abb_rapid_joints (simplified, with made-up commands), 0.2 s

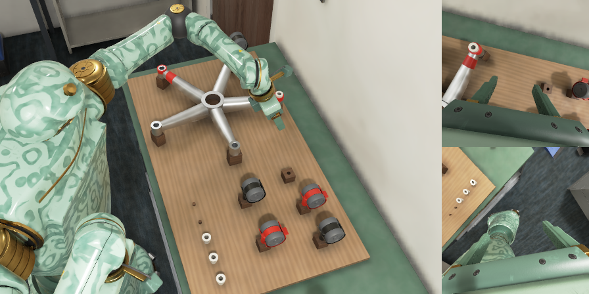R joints 122 60 -71 131 -111 141 -156, 332 -244 305, 0 0 -100, 0 -100 0, 110. L joints 109 64 -96 105 103 -101 103, 559 386 160, 33 21 -92, 50 -86 -1, 73. Torso joints 254. Base. Camera 577 -526 1189, -11 59 -80, 98 20 1
T_ROB_R: MoveAbsJ [122.0,60.5,-71.3,131.2,-111.2,140.8,-156.3], v10, fine, tool0;
T_ROB_R: g_MoveTo 110.0;
T_ROB_L: MoveAbsJ [108.7,63.8,-95.7,104.7,102.7,-100.7,103.1], v10, fine, tool0;
T_ROB_L: g_MoveTo 73.3;
Set_torso [254.2];
Set_base [0.0,0.0,0.0];

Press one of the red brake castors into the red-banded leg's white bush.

T_ROB_R: MoveAbsJ [122.3,60.4,-71.2,131.0,-111.1,141.1,-156.5], v10, fine, tool0;
T_ROB_L: MoveAbsJ [109.6,55.0,-98.1,101.2,102.1,-99.5,108.1], v300, fine, tool0;
Set_torso [252.6];
